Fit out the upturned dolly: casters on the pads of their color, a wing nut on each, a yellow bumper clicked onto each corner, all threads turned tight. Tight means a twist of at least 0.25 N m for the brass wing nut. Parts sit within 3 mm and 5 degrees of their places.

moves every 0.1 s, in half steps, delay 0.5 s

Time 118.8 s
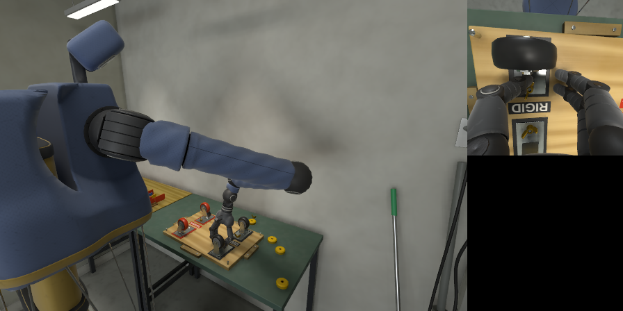C515 R475694526478597491423488562039t500465677i515527678m485527678e550575449

R523500455t500497501e515492452
R493498449t500496501e513494460
R467496456t500495501
R450500479t500495501
R445500505
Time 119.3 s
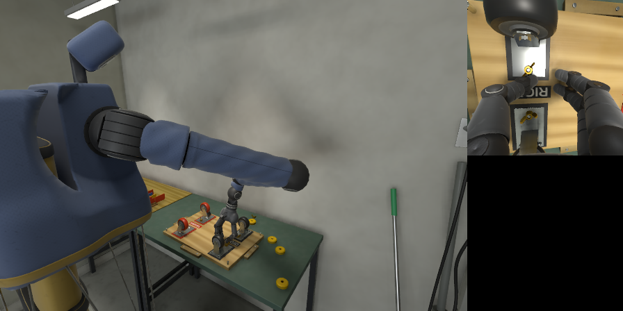C515 R484695530477597491423488562030t500475676i515527678m485527678e550574448

R454502532t500498500
R472504547t500502499
R500502553t500504499
R524504550t500509499
R552502532t500507499
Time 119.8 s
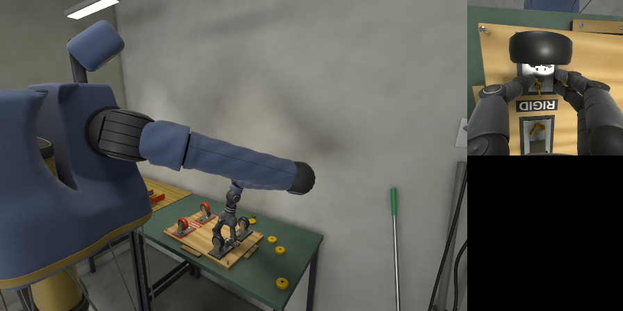C515 R478694522478597491422488562038t500467677i515527678m485527678e551574445

R556502499t500502500e515482471
R541500470
R516496451t500498501
R485496450t500497501
R462498458t500495502
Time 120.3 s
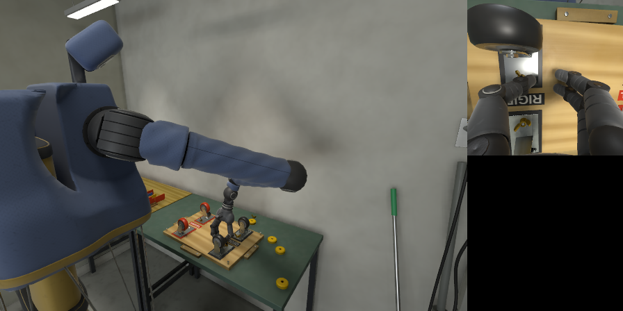C515 R478695531478597490423489563033t500472676i515527678m485527678e548576452

R448500485t500495502
R445502511t500496501
R456504537499500502500
R479504552500498500500
R504506553506490496500t500505500
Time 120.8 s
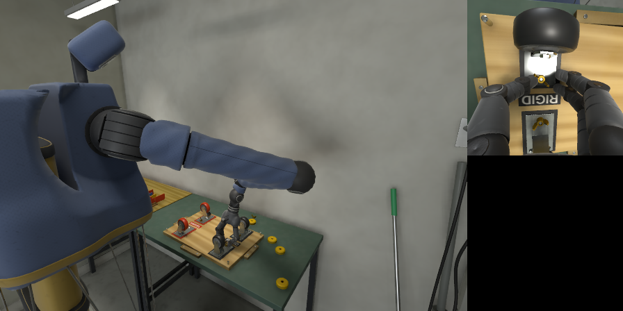C515 R482695522478597492422488562031t500473676i515527678m485527678e552573443

R523508541512480490500t500509499e498490518
R544506519518472485500t500506499e510480491
R543504486516470485500t500501500
R527502467515472482500t500497501
R509500463513474483500t500494502
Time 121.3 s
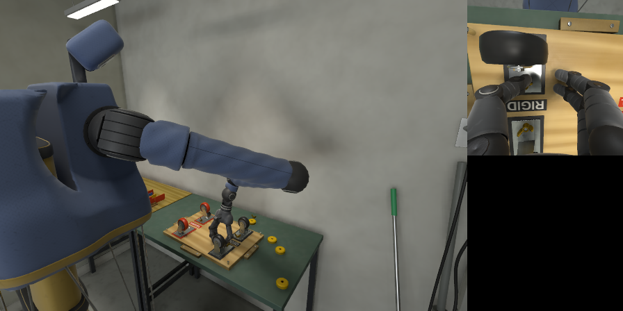C515 R475695528480597490421490561038t500466677i515527678m485527678e548576452

R496500475508484490500t500493502
Rt500493502
Rt500494502
R496502500500500500500
Rt500494502
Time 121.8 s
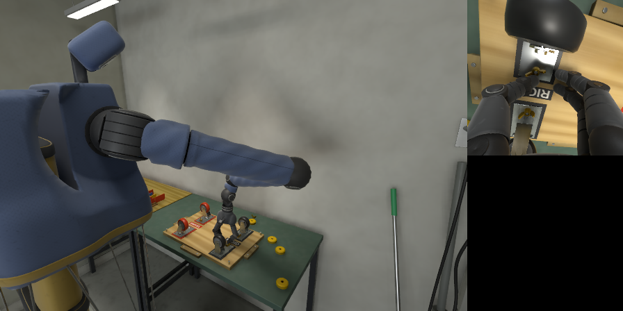C515 R484696527495600500408496539029t500476675i515527678m485527678e551571449

R499502497t500498501i500495500m500495500
R503502497500502500500t500501500i500497500m500496500
R506502496500506500500t500509497i500495498m500494498
R506502496500508500500t500520493i500487496m500487496
R504500495500506500500t500528488i500479492m500480492
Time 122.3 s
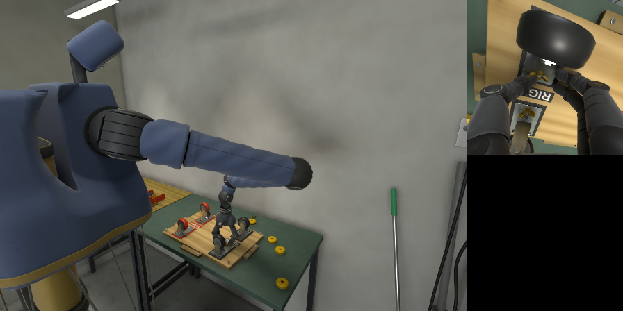C515 R484696525497600501407497537033t500472677i515527678m485527678e551571448

R501498498500504500500m500483494
R498496499502504501500t500519492i500488497m500489497
R496496500500504500500t500511496i500489497m500497501
R496498499500508500500t500509497i500489497
R496500499500526500500t500508498i500490497
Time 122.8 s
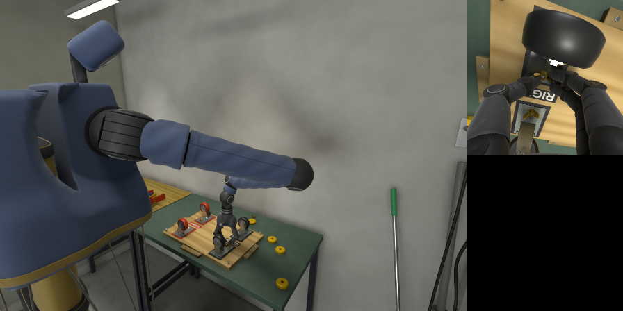C515 R486697524497600501409497541005t500486673i515514674m485513674e552572446

R499500497500542500500t500507498i500491497m500499500
R499502497500550500500t500504499i500493498m500500501e500508487
R499502497500550500500t500501501i500495499m500503502
R496502499500550500500t500497502i500498500m500505503
R496502499500548500500t500495503i500499501m500506503
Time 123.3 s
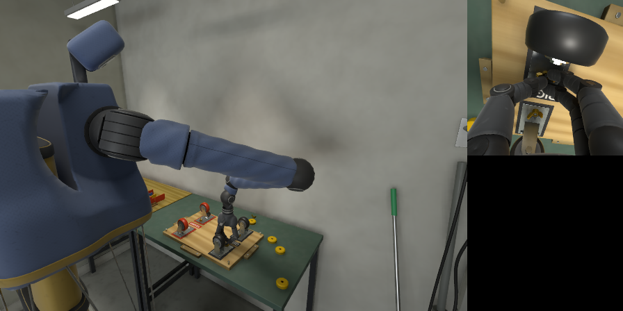C515 R487696524497600501413497548000t500493671i515513676m485506673e552572444

R496502499500536500500
R496504499500522500500t500495503
R496504499i500501500m500502501
Rt500494503m500502501
hold
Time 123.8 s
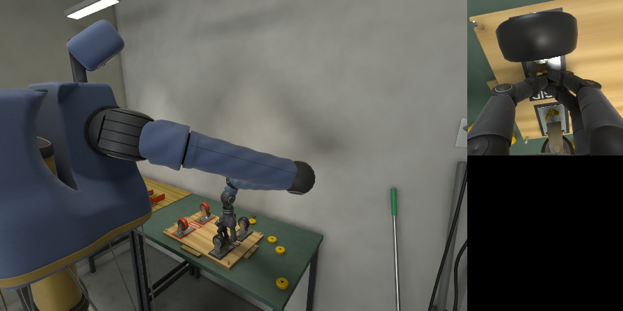C515 R487696524498600502441497580000t500493672i515513677m485510676e552574442

hold
R496504500500496500500t500493503m500501500
R496496500502484501500t500493504i500502501
R497460501503488499500t500492504m500502500e510474495
R500420506505496498500t500490504i500503501e518452492
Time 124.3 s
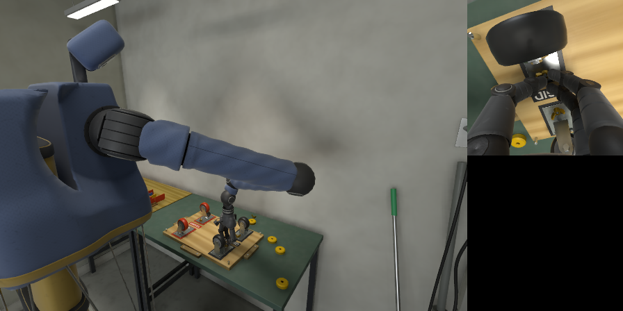C515 R487696524498600502445497584000t500492673i515514677m485514678e552574442

R510392529519494494500t500492502m500503501
R521396553534484489500i500502500
R532418576545474482500t500498500i500501500
R537442590551470476500
R540462598550470474500e507512428
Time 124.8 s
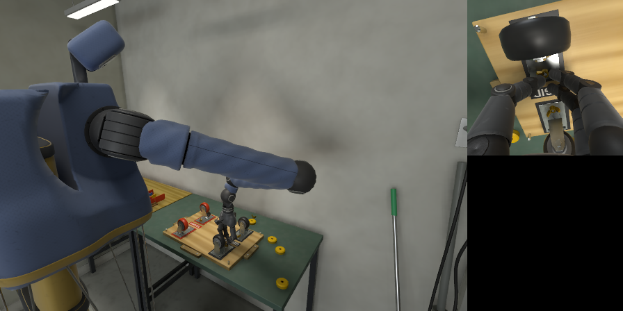C515 R487688524498600504437496577008t500485676i515516678m485515678e554569442

R542476594546472472500e502522432
R547482603538472471500e501518458
R549488610525470473500
R552494619509468476500
R552500624498468478500e490490579
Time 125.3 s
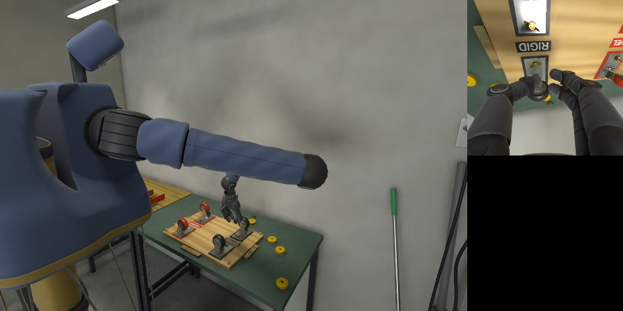C515 R496669544508591541420482557013t500481677i515517678m485517678e557564428

R550504619483470483500e482484611
R545506608467472490500e473478635
R538510593458474497500e462474648
R532512580460478500500e453470649
R527518570461480503500e443470648
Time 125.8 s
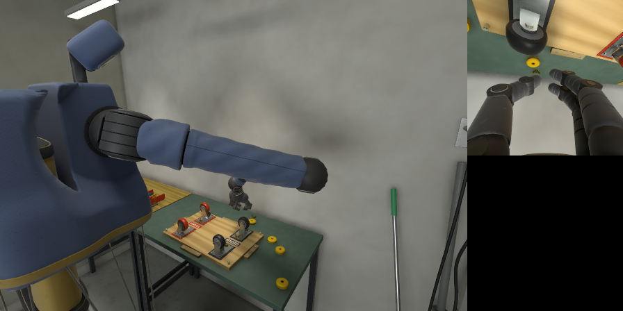C515 R509667574513581557405493530014t500481677i515517678m485517678e556565435

R524520562463482503500e431480645
R519522552467484503500
R514530542471486502500
R513532535473486503500
R513534535475486504500
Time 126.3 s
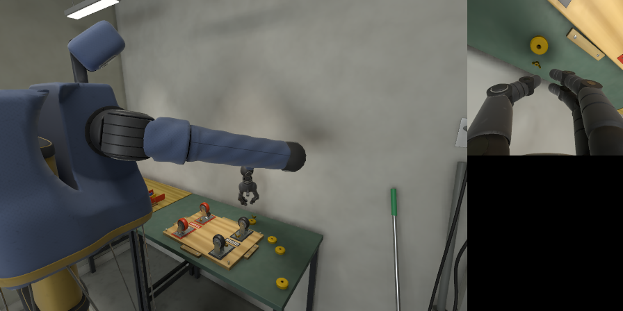C515 R519672595505594534400502509014t500481677i515517678m485518678e549560463

R510542531480488503500
R505556521484492503500e392530603
R505562515487494500500e386530596
R502540511492496497500e408524570
R498498499500500500500
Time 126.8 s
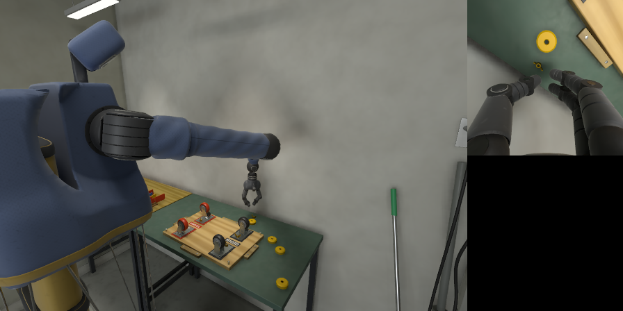C515 R525681608497600505400497493014t500481677i515517678m485517678e526558501

hold
hold
hold
hold
R496500500501500498500
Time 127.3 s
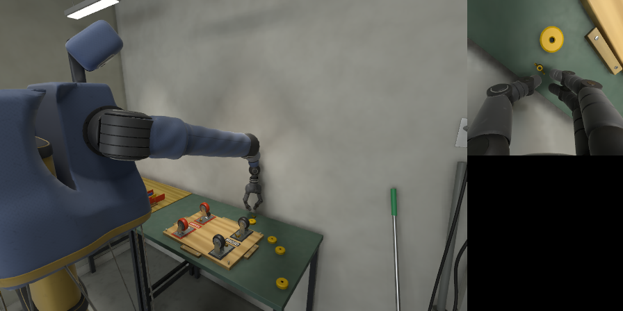C515 R526689611494600497401494489014t500481677i515517678m485518678e510561515

R494516504505500493500
R492530505508500490500
R492536499508500490500
R494536498507500492500
R497532497
R496524499
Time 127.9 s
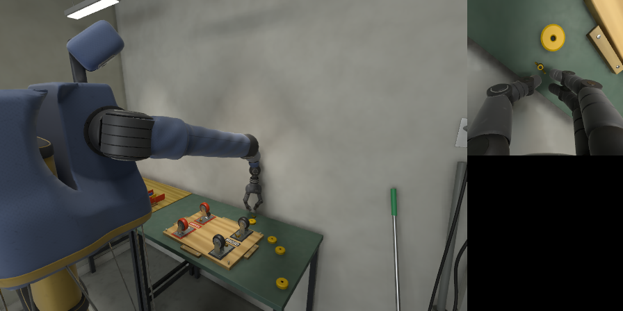C515 R526690611494600497401494489014t500481677i515517678m485518678e510562516

R498516499
R498512499
hold
R494498498501500498500
hold
